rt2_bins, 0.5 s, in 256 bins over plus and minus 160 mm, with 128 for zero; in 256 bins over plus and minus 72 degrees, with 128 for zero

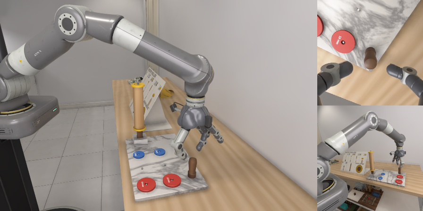R 748 -130 114, 0 0 -100, 75 66 0, 57, tips 0 -42 165, 30 122 159, 0 39 167, -30 124 157. Camera 649 -740 516, -2 93 -35, 100 2 0

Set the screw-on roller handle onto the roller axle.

0 132 125 123 128 128 128 159 128 128 128 128 128 128 128 128 128 128 128 128
